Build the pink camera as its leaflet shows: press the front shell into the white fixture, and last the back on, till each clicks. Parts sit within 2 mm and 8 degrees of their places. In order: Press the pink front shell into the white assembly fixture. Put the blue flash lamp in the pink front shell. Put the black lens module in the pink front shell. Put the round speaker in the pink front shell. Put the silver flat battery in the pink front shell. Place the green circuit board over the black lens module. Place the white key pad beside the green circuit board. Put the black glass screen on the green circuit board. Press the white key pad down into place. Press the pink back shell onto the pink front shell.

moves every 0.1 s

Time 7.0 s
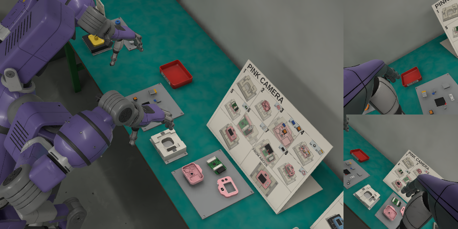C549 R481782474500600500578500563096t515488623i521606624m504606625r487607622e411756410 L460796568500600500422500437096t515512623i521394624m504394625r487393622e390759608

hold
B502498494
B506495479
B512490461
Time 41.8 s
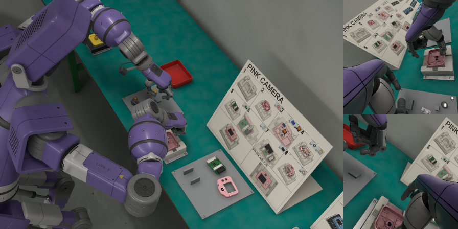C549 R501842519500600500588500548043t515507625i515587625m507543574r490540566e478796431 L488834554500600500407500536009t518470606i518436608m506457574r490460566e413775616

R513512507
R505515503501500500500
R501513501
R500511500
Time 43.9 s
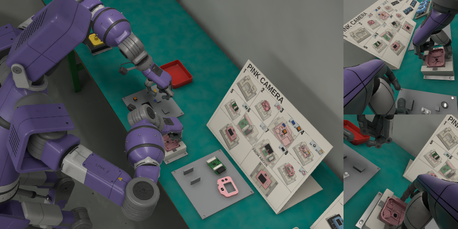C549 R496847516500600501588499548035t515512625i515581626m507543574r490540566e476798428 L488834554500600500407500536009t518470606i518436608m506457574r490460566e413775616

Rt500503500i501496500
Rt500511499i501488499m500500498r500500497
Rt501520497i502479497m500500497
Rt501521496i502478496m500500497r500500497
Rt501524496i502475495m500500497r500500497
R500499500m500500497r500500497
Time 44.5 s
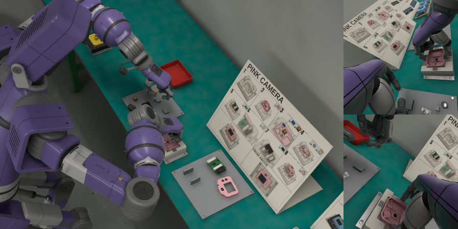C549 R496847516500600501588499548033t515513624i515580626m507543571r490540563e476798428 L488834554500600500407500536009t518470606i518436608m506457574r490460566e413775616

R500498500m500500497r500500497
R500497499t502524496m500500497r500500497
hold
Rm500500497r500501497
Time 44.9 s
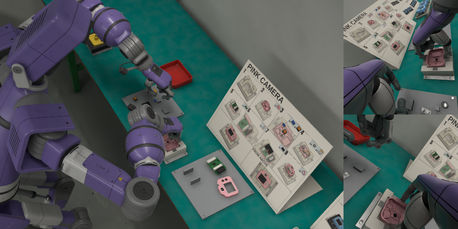C549 R496847516500600501588500548033t515513625i515580625m507543567r490540559e476797428 L488834554500600500407500536009t518470606i518436608m506457574r490460566e413775616

R500498500
hold
Rt500512499i501487499
Rt500501500i500500501m500500501r500499501
R500499500t500499500i500501500
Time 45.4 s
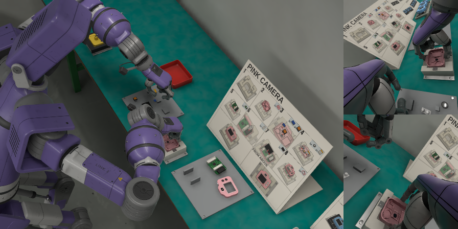C549 R496846517500600501588499548035t515512625i514581626m507543565r490541557e476797428 L488834554500600500407500536009t518470606i518436608m506457574r490460566e413775616

Rt500499500i500501500
Rt500498500i500502499
Rt500498500i500502500
R499497500t500492500i500508500m500500504r500500503
R499492500m500500506r500500505
R501488494500499500500m500500506r500499506
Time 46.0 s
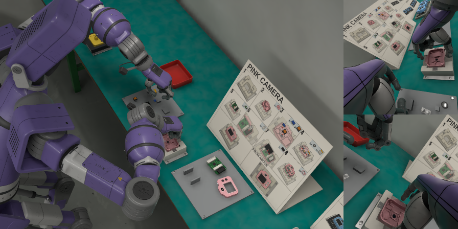C549 R496845517500600501588499548046t515505625i514589626m507543569r490540560e476797428 L488834554500600500407500536009t518470606i518436608m506457574r490460566e413775616

R503487484500497500500m500500504r500500505
R506488473500495500500m500500503
R508492463500494500500r500501502
R509496457500493500500t500501500
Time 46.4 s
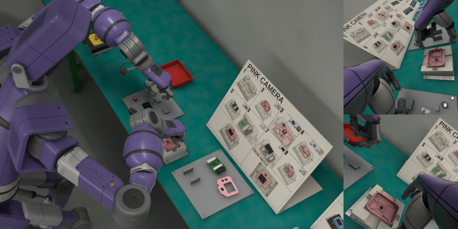C549 R498840506501600501585499553049t515503625i514590626m507543574r490540565e469792417 L488834554500600500407500536009t518470606i518436608m506457574r490460566e413775616

R509498454500492500500r500500501
R509498457500493501500
R508498461500494501500
R506498469500495500500
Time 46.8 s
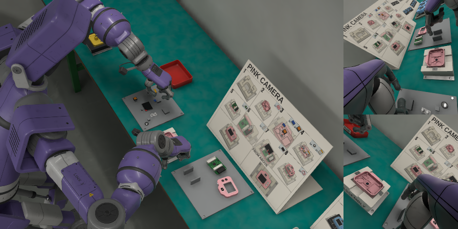C549 R502839488500600501579500562048t515503625i514590626m507543574r490540566e454784403 L488834554500600500407500536009t518470606i518436608m506457574r490460566e413775616

R505499477500496500500
R503500485
R502500493500499500500
hold
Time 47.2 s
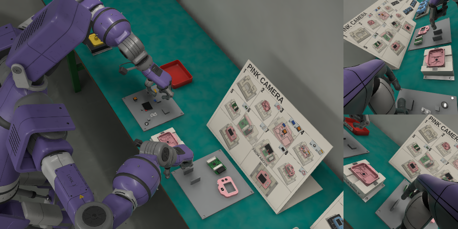C549 R503839481500600501576499565048t515503625i514590626m507543574r490540566e449781399 L488834554500600500407500536009t518470606i518436608m506457574r490460566e413775616

R500500500
hold
L499502503500496500500t500499500i500502499
L497506508500490500500t501494498i501506497m500500498r500500498
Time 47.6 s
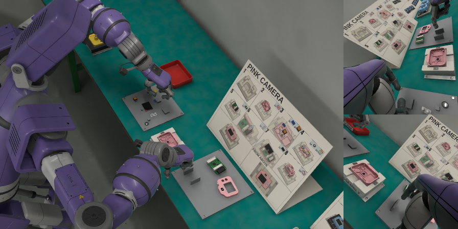C549 R503839481500600501576499565048t515503625i514590626m507543574r490540566e449781399 L487835555500600500405500532009t518470606i518436608m506457574r490460566e413775616

L496510512500485500500t500498499i500502499m499500500r499500500
L495511514500483500500t501494498i501505498m500500498r500500498
L495511515500482500500t499501502i499499502m500500501r500500501
L496510514501483500500t500499500i500502500m501500500r501500500
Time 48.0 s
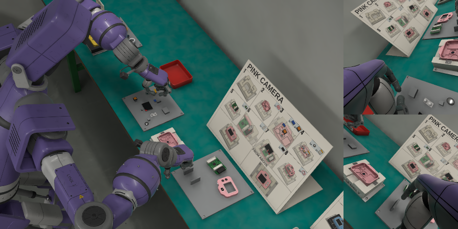C549 R503839481500600501576499565048t515503625i514590626m507543574r490540566e449781399 L486839560500600500401500510002t518465605i518440606m506457573r490460565e411778618

L496510513501483500500t499503502i499498502m500500502r500500501
L495511513500483500500e499503501
L495511514500483500500t500502501
L496510514500483500500i500499500
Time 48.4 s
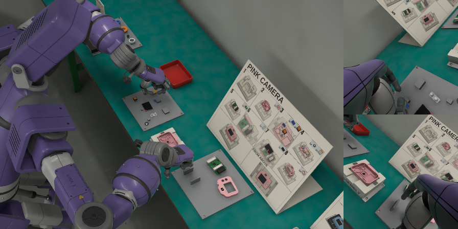C549 R503839481500600501576499565048t515503625i514590626m507543574r490540566e449781399 L484844567500600500402500482006t517468607i518438608m506457575r490460566e410780619

L496511513500483500500
L496513513501483500500
L496513511501483500500
L497514509500483500500
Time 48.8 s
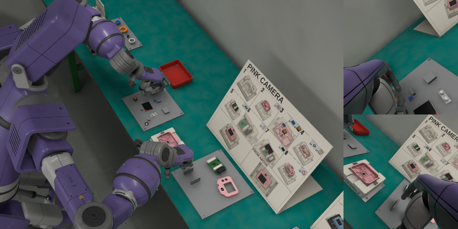C549 R503839481500600501576499565048t515503625i514590626m507543574r490540566e449781399 L482848571500600500408500461006t518468607i518438608m506457575r490460566e411784618

L498511506500488500500
hold
L500501501501499500500
hold
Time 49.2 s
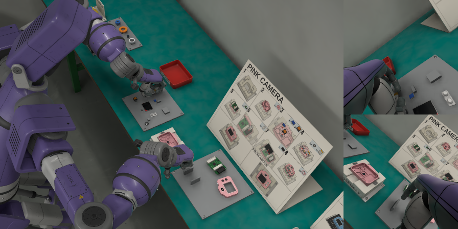C549 R503839481500600501576499565048t515503625i514590626m507543574r490540566e449781399 L482851573500600500413500451006t518468607i518438608m506457575r490460566e412786617

hold
L503505494
L506510490e511504491
L505513492e509503493
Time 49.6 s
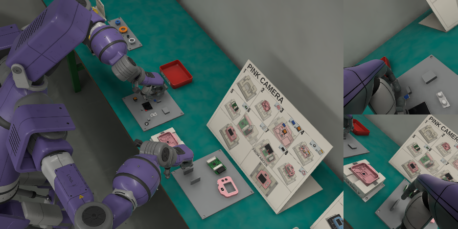C549 R503839481500600501576499565048t515503625i514590626m507543574r490540566e449781399 L483854570500600500413500451006t518468607i518438608m506457575r490460566e414787616

L502512497e504505496
L500508499
hold
hold
Lt500497500i500503500
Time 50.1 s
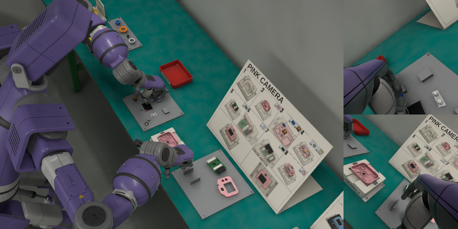C549 R503839481500600501576499565048t515503625i514590626m507543574r490540566e449781399 L483857570500600500413500451006t518468607i518438608m506457575r490460566e415789615

L499500501t500495500i501505500
hold
Li501505500
Li500505500
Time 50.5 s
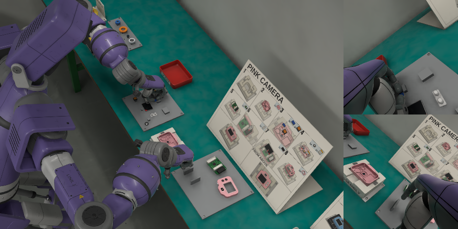C549 R503839481500600501576499565048t515503625i514590626m507543574r490540566e449781399 L483857570500600500413500451000t518464607i519443608m506457575r490460566e415789615

Lt500499500i500505500
Lt500502500i500501500
Lt500500499i500501499m500500498r500500499
Lm500500497r500500498
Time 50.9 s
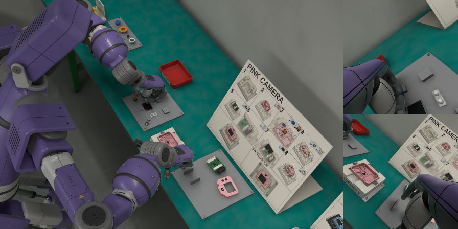C549 R503839481500600501576499565048t515503625i514590626m507543574r490540566e449781399 L483857570500600500413500451000t518464607i519446608m506457574r490460566e415789615

Lt500498499i500503499
L500499500m500500498r500500498
L500492500
L501486500m500500499
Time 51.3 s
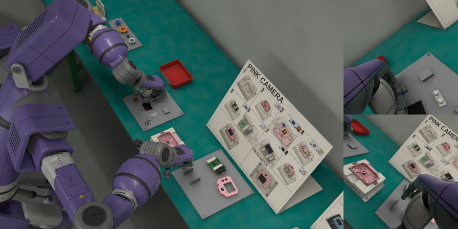C549 R503839481500600501576499565048t515503625i514590626m507543574r490540566e449781399 L483856570500600500413500452000t517465607i519446609m506457571r490460563e415788615

L501489500m500500499
L500496500
hold
hold
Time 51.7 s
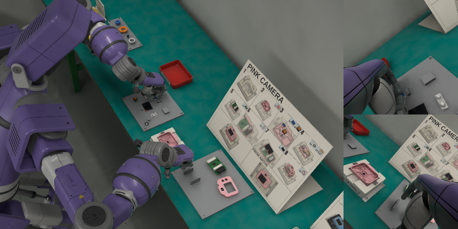C549 R503839481500600501576499565048t515503625i514590626m507543574r490540566e449781399 L483853570500600500413500451000t517465607i519446609m506457570r490460563e415787615

R506500502499493500500 L502486494
R513500504499486500500 L504473485500499500500
R517500505500482500500 L508473470e522485482
R516499505500483500500 L512483457e531490472
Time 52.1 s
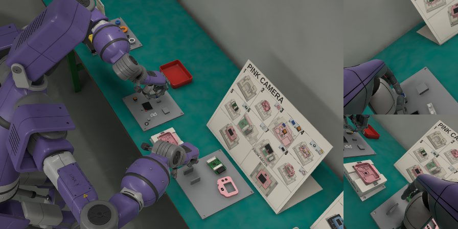C549 R508839482500600500564500577048t515503625i514590626m507543574r490540566e452782401 L485845564500600500413500451000t517465607i519446609m506457570r490460563e419783612

R516499505500483500500 L514492449501499499500e536497463
R516499504500482500500 L514498447e535503458
R517499505500482500500 L514501446e531505457
R516499505500482500500 L514503447500500499500e528507454
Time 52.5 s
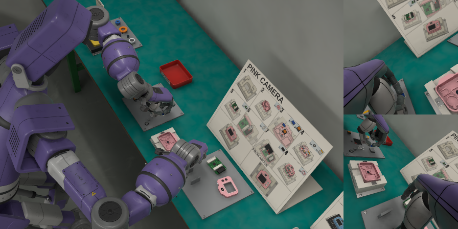C549 R515838485500600500540500592048t515503625i514590626m507543574r490540566e458785406 L491843539501600501413501450000t517465607i519446609m506457570r490460563e433783595

R516499505500482500500 L513505451501500498500e523506456
R515500504500483500500 L510508458e517513461
R515499505500483499500e517504517 L507512472e509522474
R514499505500485499500e516503517 L504514487e502524488
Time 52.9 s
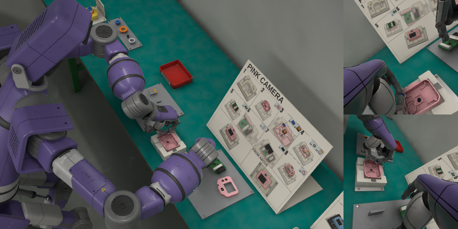C549 R521838486500600500518500598048t515503625i514590626m507543574r490540566e466788412 L495846524502600502414503450000t517465607i519446609m506457570r490460563e441789579

R509499504500490500500e511502512 L501509495e500516495
L500503499500499499500
R500500499
hold
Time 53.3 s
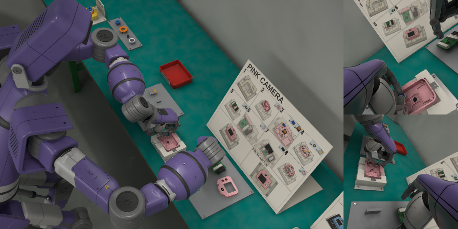C549 R523838487499600500509500600048t515503625i514590626m507543574r490540566e468789415 L496848523503600502414504449000t517465607i519446609m506457570r490460563e440793578

hold
hold
L500501500499501500500
L500502500499502500500e498507502
hold
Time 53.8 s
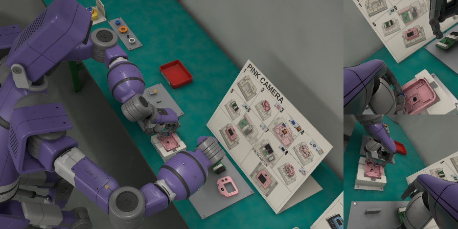C549 R523838487500600500509500600048t515503625i514590626m507543574r490540566e468789415 L496848523503600501413503450000t517465607i519446608m506457570r490460563e440794578

hold
hold
L499501500e499504500
L499501500501501500500e499507499
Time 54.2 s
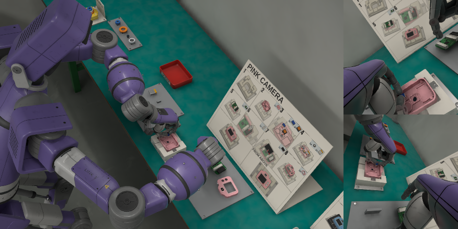C549 R523838487500600500509500600048t515503625i514590626m507543574r490540566e468789415 L495848523503600501413503451000t517465607i519446608m506457570r490460563e440795579

hold
hold
hold
Lt500499499i500501499
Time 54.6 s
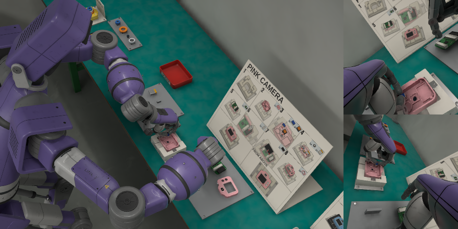C549 R523838487499600500509500600048t515503625i514590626m507543574r490540566e468789415 L495848523503600502413504451000t517465607i519446608m506457570r490460563e440796578

Lt500501500i500501500
Li500499500
Lt500502500i500498500
Lt500503500i499497500
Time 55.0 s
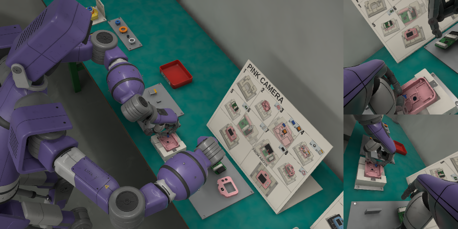C549 R523838487500600500509500600048t515503625i514590626m507543574r490540566e468789415 L495849523503600502413504451000t517466607i519446607m506457570r490460563e440796578

Lt500504500i499496500
Lt500502500i499495501
Lt500499500i499495501
Lt500499500i499496501
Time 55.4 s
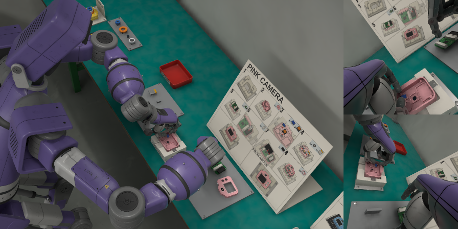C549 R523838487500600500509500600048t515503625i514590626m507543574r490540566e468789415 L495849523503600502413504451004t517468607i518442608m506457570r490460563e440796578

hold
L500497500
L500491500
L499487503i500498500m500500501r500500501
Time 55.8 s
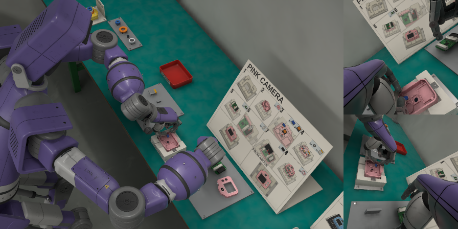C549 R523838487499600500509500600048t515503625i514590626m507543574r490540566e468789415 L495846523503600502413504451005t517468607i518439608m506457570r490460563e440795579

L495488508t500499500i500499500m500500502r500500502
L495491509
Li500501500m500500502r500500502
Lm500500502
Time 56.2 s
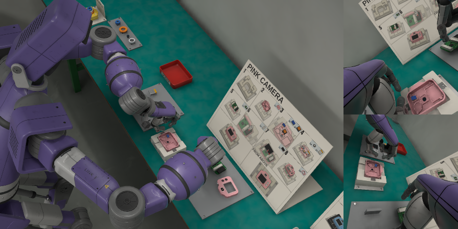C549 R523838487500600500509500600048t515503625i514590626m507543574r490540566e468789415 L494843526503600502413504451004t517467607i518438608m507457572r490460565e439794582

hold
hold
Rt504502500i501504499m500500501
Rt531520499i502517496m499499515r500499507
Rt553546486i506532489m497528545r498508533
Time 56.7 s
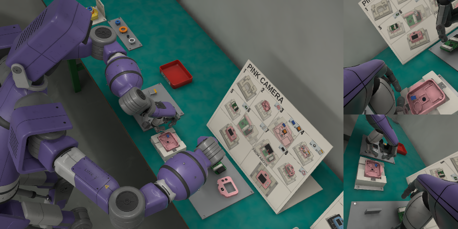C549 R523838487499600500509500600046t524507625i515595625m506542578r490540567e468789415 L494843526503600502413504451004t517467607i518439608m507457574r490460566e439794582

Rt551569468i508538482m497581545r495549553
Rt518577454i509534478m499602515r492594532
Rt488561460i507520484m501578487r492595497
Rt480534477m501534482r498560477
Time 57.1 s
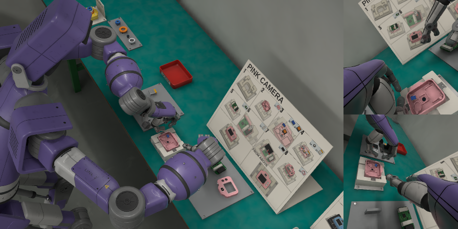C549 R523838487499600500510500600036t574582588i524636605m504630620r483607621e468789415 L494843526503600502413504451004t517467607i518439608m507457574r490460566e439794582

Rt490510493i500499501m500507495
Rt497494506i494478518m499480512r502496503
Rt495479513i490444528m499432515r503453522
Rt485466513i493420521m501404482r506410504
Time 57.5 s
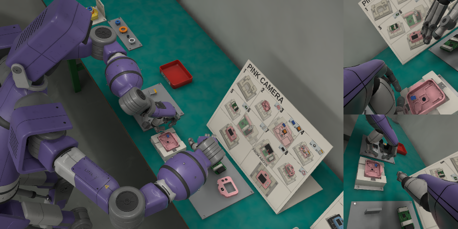C549 R523838487500600500509500600018t558599578i523629611m504635617r483639604e468789415 L494843526503600502413504451004t517467607i518439608m507457574r490460566e439794582

Rt472457503i497431507m503423455r506411465
Rt472462494m502464457r504445447
Ri500486497r502484461
Rt489487496i500498499m500498493
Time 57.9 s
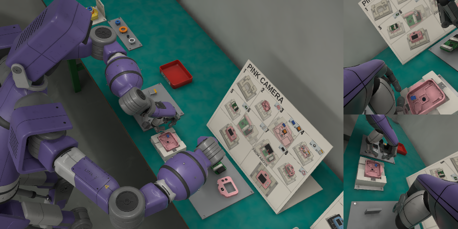C549 R523838487500600500509500600000t528549584i517551626m506544580r490541570e468789415 L494843526503600502413504451004t517467607i518439608m507457574r490460566e439794582

Rt495497498i500498499m500500495
Rt498498499i500497499 L499497503500503501500
Rt499499499 L498492509500509501500
L497489514499514500500
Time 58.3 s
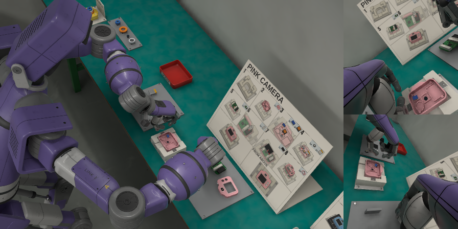C549 R523838487499600500510500600000t523544581i517548624m506544575r490540566e468789415 L494842527503600502411503454004t517467607i518439608m507457574r490460566e438793585

Rt499500499 L496490517499517500500
Rt499500500i500501500 L495493519500518501500e483491532
Rt499500500 L496494520500517501500e482491530
R497500504502500500500 L496495521500517501500e480493530
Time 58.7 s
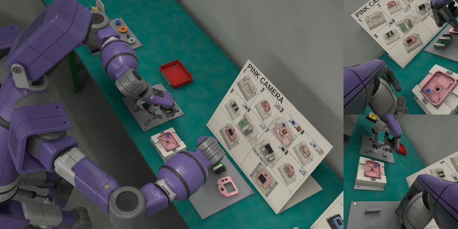C549 R523838487499600500509500600000t522544580i518546624m506544575r490540566e468789415 L492838535502600501402503480004t517467607i518439608m507457574r490460566e431789597

R490501512505499499500i500502501 L496495521499518501500
R482501521508499499500i500502501 L495495521499518501500
R475501528510498499500 L495495521500518501500
R471501533512498499500 L496496520500518501500
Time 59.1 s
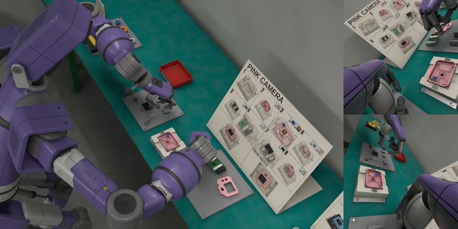C549 R516838496501599511508489599000t521544580i518547624m506544575r490540566e466790414 L490836544501600500400501507004t517467607i518439608m507457574r490460566e422788609

R470502534514498500500 L496496520500517501500
R470503534514498500500 L496496520500516501500
R469504535514498500500 L496496519500516501500
R471505533513498500500 L497497514500513501500e487495510
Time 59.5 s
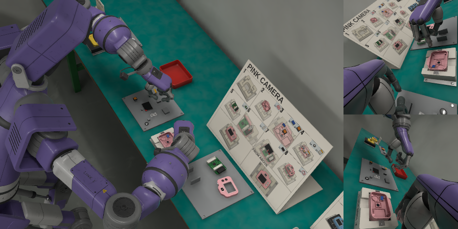C549 R505839509501596527505473596000t521544580i518548625m506544575r490540566e465792412 L488835551500600500404500528004t517467607i518439608m507457574r490460566e414787616

R475508528512498500500 Le494495505
R482511520509498500500 L500500502
R491514510505499500500
R497512504
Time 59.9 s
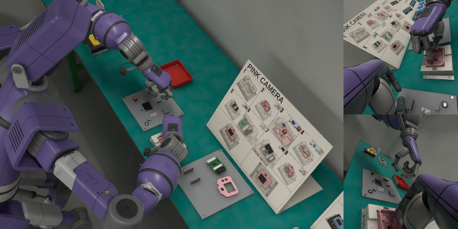C549 R496843521500591542503458591000t521544580i518548625m506544575r490540566e465796414 L488834554500600501407499536004t517467607i518439608m507457574r490460566e413785617

R500509501501500500500
R501504500
R500503499
R500503499
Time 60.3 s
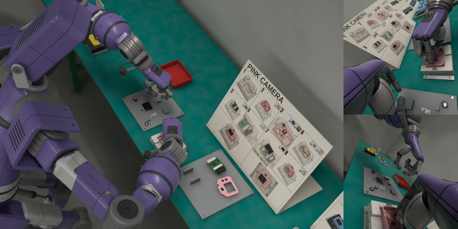C549 R496846521500590543503457590000t521544580i518548625m506544575r490540566e465798414 L488834554500600501407499536004t517467607i518439608m507457574r490460566e413785617

hold
R501500498
R501500497
hold
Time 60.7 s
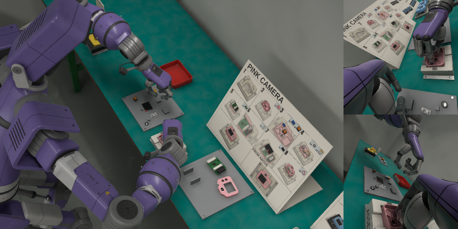C549 R496846520500590543503457590000t521544580i518548625m506544575r490540566e465798414 L488834554500600501407499536004t517467607i518439608m507457574r490460566e413785617

hold
hold
Ri499500500
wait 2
R500494500e501493499
R500487499
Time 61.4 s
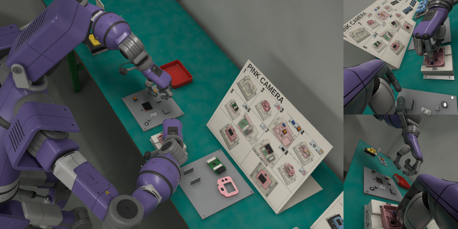C549 R496844520501590543503457590000t521544580i517548625m506544575r490540566e465797414 L488834554500600501407499536004t517467607i518439608m507457574r490460566e413785617

R501486494498504500500
R502489488495509500500
R503493483494512500500
R503496481493513501500
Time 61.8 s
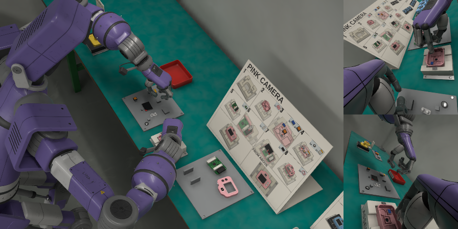C549 R497840514506593536514463592000t521544580i517548625m506544575r490540566e462791410 L488834554500600501407499536004t517467607i518439608m507457574r490460566e413785617

R503497480493513502500
R503498479493513502500
R504498480494513502500
R504499480494513502500
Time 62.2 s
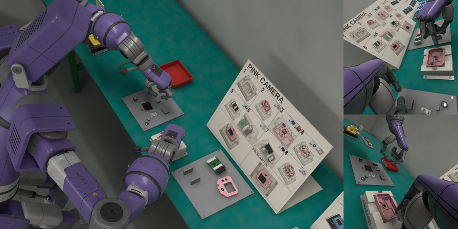C549 R499840505509596526533473590000t521544580i517548625m506544575r490540566e457787405 L488834554500600501407499536004t517467607i518439608m507457574r490460566e413785617

R504499480494513502500
R504499480494513503500
R504499480494513503500
R504499480494513503500
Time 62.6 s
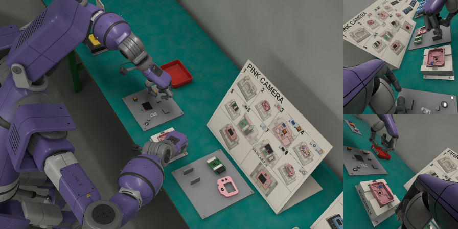C549 R501839496509598515551482584000t521544580i517548625m506544575r490540566e453784402 L488834554500600501407499536004t517467607i518439608m507457574r490460566e413785617

R504499480494513504500
R504499480494513504500
R504499480494513504500
R505498480494513504500
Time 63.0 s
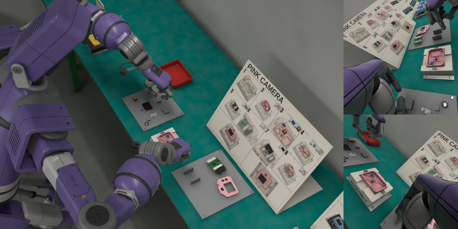C549 R502839487505600506567493574000t521544580i517548625m506544575r490540566e450782400 L488834554500600501407499536004t517467607i518439608m507457574r490460566e413785617

R505499481495512505500
R504499483496511504500
R503499489497507503500
R501500496
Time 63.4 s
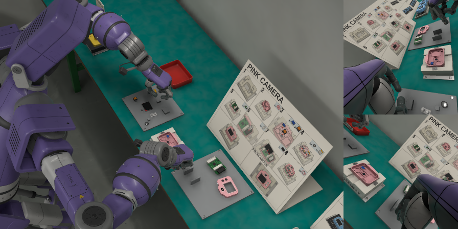C549 R503839481500600501576500565000t521544580i517548625m506544575r490540566e449781399 L488834554500600501407499536004t517467607i518439608m507457574r490460566e413785617

hold
hold
L494504505500506500500t500503500i500497500
L488509511499512500500t500504500i499496500
